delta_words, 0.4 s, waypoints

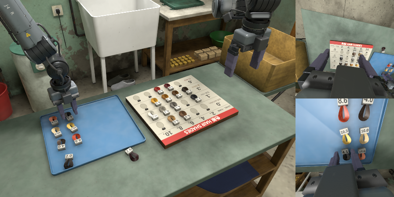R -299 619 683, 0 100 0, -82 0 -57, 38. L 294 379 630, 0 100 0, -90 0 -45, 94. Base. Camera 1461, 1 62 78, 100 -1 0

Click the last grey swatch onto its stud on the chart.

R left 3 down 23 away 1 tipaway 0 L right 0 B500500500
